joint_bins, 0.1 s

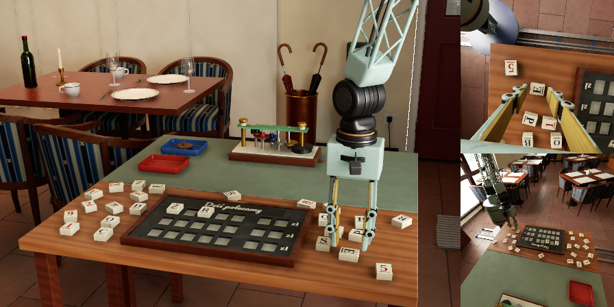R joints 42 30 130 2 20 49, 454 -375 56, 1 1 -100, 100 -4 1, 56. Torso joints 12. Base. Camera 351 854 690, 29 -90 -33, -95 -30 -2

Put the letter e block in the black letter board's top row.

128 129 128 128 127 128 81 128 128 128 128
